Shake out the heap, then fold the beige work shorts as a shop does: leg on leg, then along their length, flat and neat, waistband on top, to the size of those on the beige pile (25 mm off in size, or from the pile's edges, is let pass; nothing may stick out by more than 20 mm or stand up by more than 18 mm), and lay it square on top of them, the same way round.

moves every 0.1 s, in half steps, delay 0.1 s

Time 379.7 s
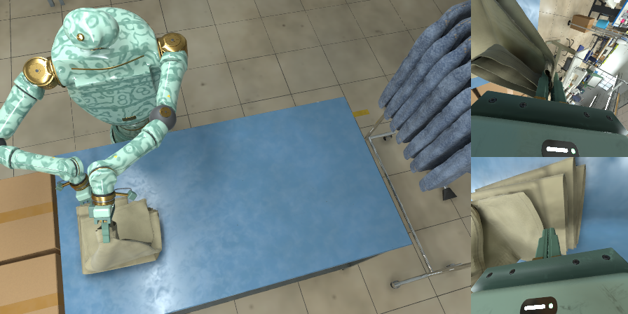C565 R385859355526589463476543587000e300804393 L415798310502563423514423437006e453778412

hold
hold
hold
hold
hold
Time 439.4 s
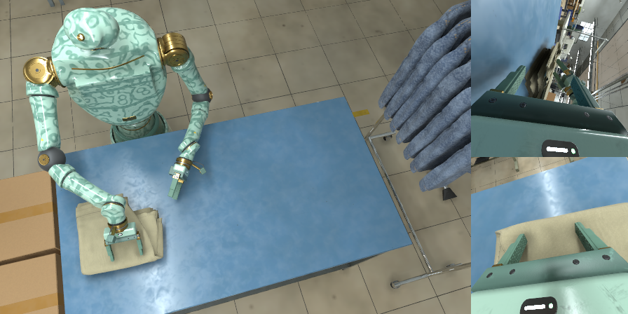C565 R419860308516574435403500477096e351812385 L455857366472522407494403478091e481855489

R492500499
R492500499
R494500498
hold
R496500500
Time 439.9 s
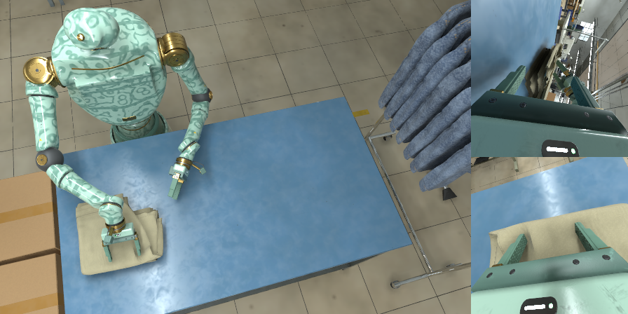C565 R417860307516574435403500477096e349812385 L455857366472522407494403478091e481855489

hold
hold
hold
R502500500
R504500500
R506500502
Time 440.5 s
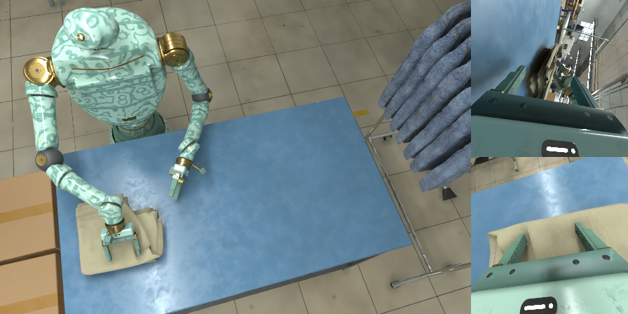C565 R417860307516574435403500477096e349812385 L455857366472522407494403478091e481855489

R508500503
R510500503
R512500503
R512500503
R508500501
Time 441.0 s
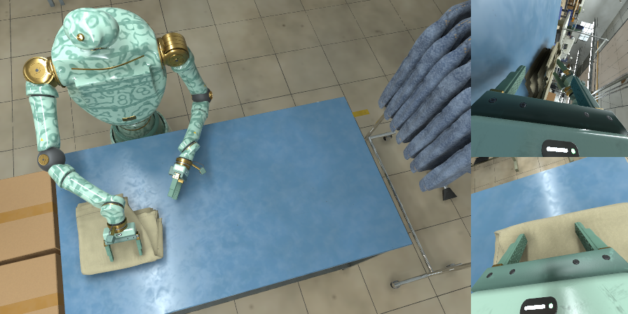C565 R419860308516574435403500477096e351812385 L455857366472522407494403478091e481855488

R504500502
R504500502
hold
hold
hold
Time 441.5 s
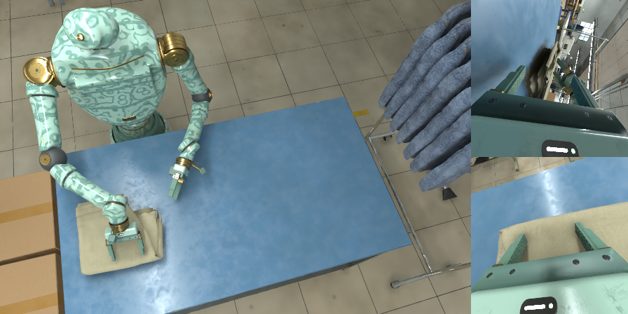C565 R421860308516574435403500477096e352812385 L455857366472522407494403478091e481855489

R502502500
R502504500
hold
R502502498
R502502494
R503502492
R501502490
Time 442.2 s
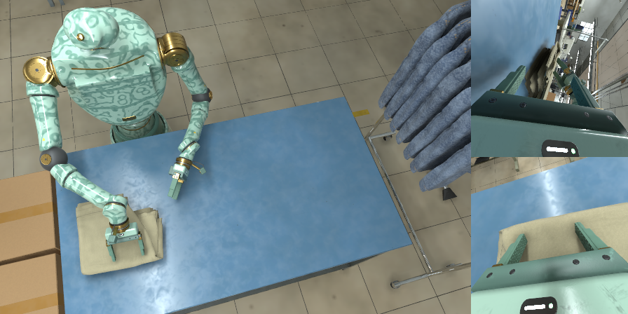C565 R421860308516574435403500477096e353812385 L455857366472522407494403478091e481855489

R501502490
R501502490
R501502492
hold
hold
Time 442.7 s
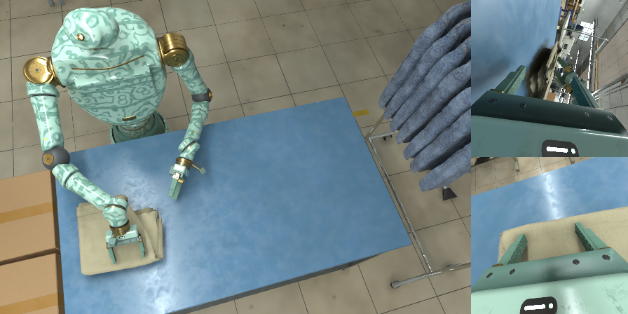C565 R422860306516574435403500477096e356811386 L455857366472522407494403478091e481855489

hold
R498494500
R500482502500500500491
R506468500496500500490
R516462497494500498490
R536470493494500498484
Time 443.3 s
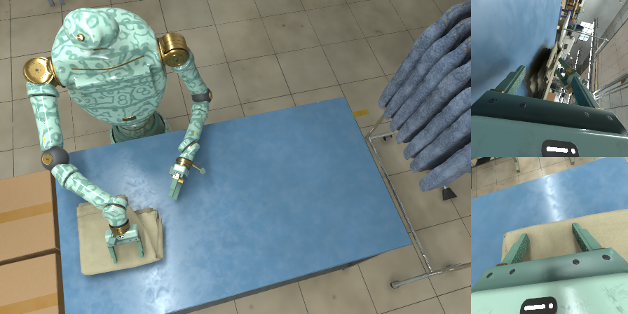C565 R422857306516574434403500477086e355810385 L455857366472522407494403478091e481855489

R553482490498500500478
R562496492
R558504496
R536518499
R516528501498500498500
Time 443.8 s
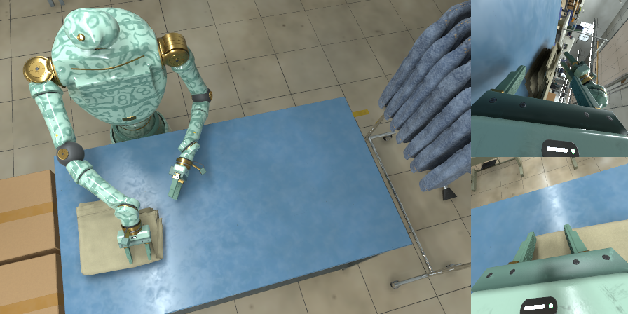C565 R435854304516572433403500477056e372804389 L455857366472522407494403478091e481855488

R502532500
R500526500
R500514500
R500502502
R498486502
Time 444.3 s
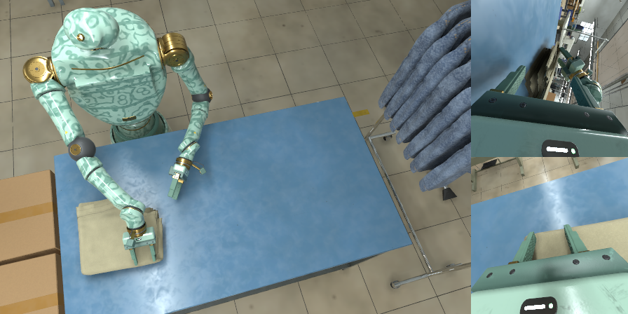C565 R437860304517572432403501477056e379804393 L455857366472522407494403478091e481855488

R496472504
R491454511
R483444519
R485460515
hold
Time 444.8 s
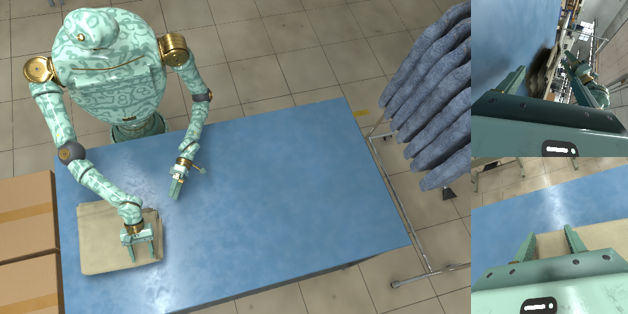C565 R435851306517572432403500477056e369805388 L455857366472522407494403478091e481855489

hold
hold
R487488511502500500504e475496490
R473478522502500502510
R462472531502500502500
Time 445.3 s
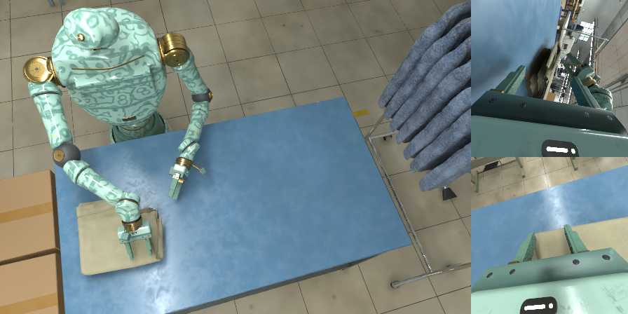C565 R434849307517572433403501477058e365805386 L455857366472522407494403478091e481855489

R457470537504500502507
R451468542506500502500
R447468544506500502508
R443470546
R441472550506500502506
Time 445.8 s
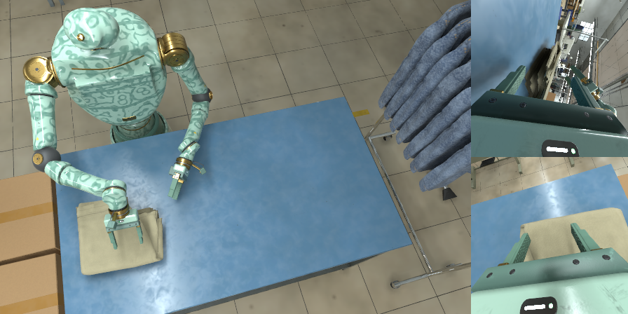C565 R422841317516574435403500476081e347807383 L455857366472522407494403478091e482855489

R438478555508500501500
R436482557508502501505
R434486557506502502500
R434488557508500503505
R434490559508500503500
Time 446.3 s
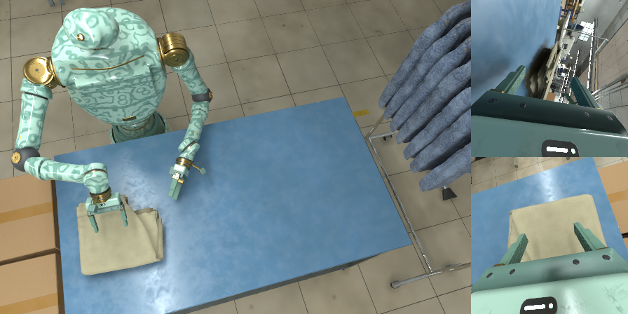C565 R406835330515577438403500477092e329808384 L455857366472522407494403478091e482854488

R436490557508500501504
R440494554508500501500
R442496554508500501504
R446496552508500503500
R449498548
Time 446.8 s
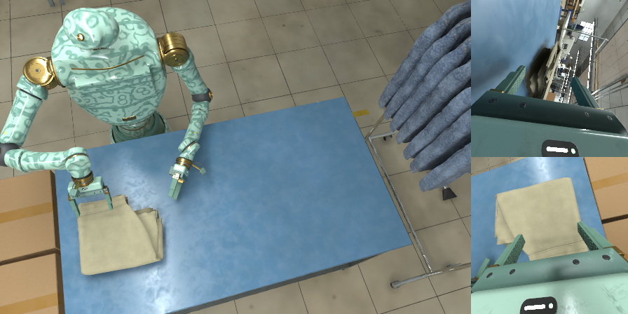C565 R390833345514581443403501476105e312806388 L455857366472522407494403478091e482855489

R457498539506502502500
R464500535
R479500522504500502500
hold
hold
